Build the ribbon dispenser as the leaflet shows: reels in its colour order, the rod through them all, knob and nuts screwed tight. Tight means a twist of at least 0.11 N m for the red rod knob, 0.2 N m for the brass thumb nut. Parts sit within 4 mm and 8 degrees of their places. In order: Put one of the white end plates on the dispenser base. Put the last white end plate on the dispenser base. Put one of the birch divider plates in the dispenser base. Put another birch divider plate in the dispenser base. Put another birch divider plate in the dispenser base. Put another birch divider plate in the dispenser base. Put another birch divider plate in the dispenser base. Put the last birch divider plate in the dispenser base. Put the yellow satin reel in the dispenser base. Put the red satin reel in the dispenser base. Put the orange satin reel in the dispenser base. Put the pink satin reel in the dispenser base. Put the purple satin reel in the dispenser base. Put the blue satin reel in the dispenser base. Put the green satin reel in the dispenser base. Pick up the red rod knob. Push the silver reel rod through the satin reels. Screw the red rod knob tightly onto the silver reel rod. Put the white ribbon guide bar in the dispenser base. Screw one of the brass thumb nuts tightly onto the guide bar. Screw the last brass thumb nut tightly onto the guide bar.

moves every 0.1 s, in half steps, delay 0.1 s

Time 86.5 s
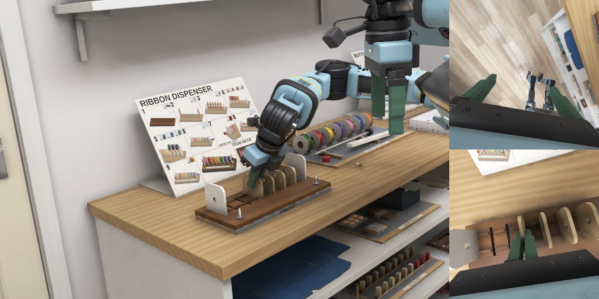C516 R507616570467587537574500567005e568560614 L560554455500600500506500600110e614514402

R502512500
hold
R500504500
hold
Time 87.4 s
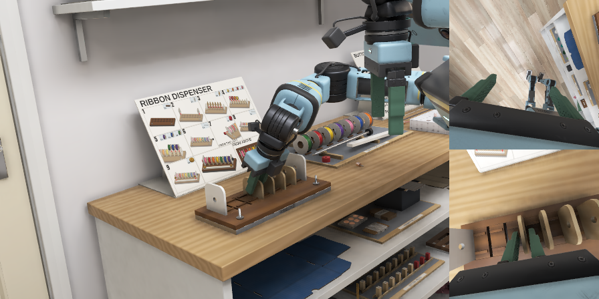C516 R507619570467587537574500567020e568561614 L560554455501600500506500600110e614514402

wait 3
R500490500
R500476500
R500456500
R502440502
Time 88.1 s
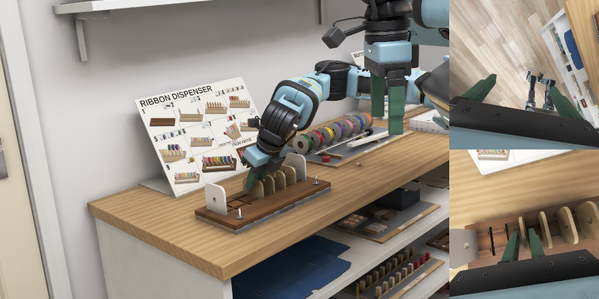C516 R507614570467587537574500567020e568559614 L560554455501600500506500600110e614514402

R504424517
R509426536500500498508
R519456565e531474555
R528488591e544488579
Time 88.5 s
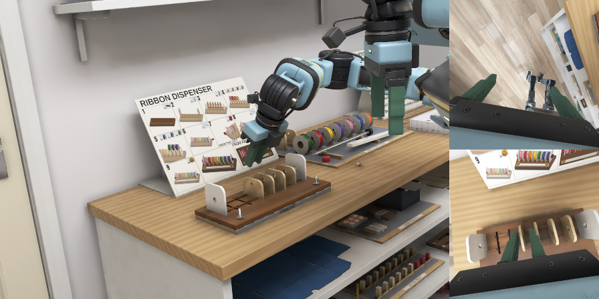C516 R509600578467587537574500567028e572552621 L560554455501600500506500600110e614514402

R530506603
R530508603500500500500
R530506601
R530506601
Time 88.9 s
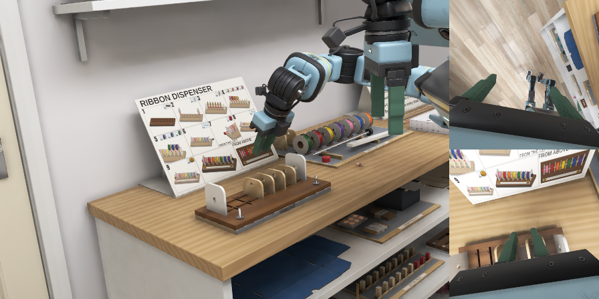C516 R516601600467587537574500567028e584554639 L560554455501600500506500600110e614514402

R530506603500500500500
R530508601e572510564
R530508601
R528506601
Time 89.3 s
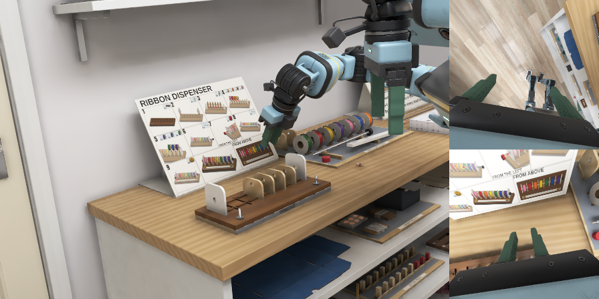C516 R523602623466587537574500567028e600557653 L560554455500600500506500600110e614514402

R528506601
R530506603500498500500
R530506603
R530506601
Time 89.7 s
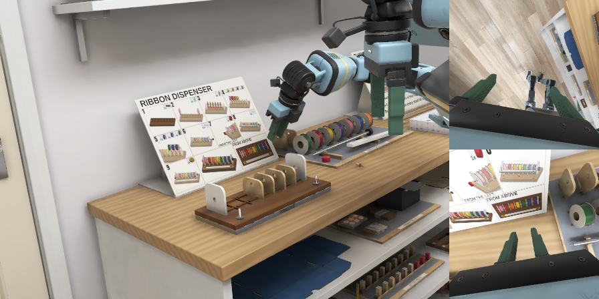C516 R529604645466587536573500568028e615562662 L560554455501600500506500600110e614514402

R528506601e569514524
R528506603e562512519
R530506603e559514514
R530506603
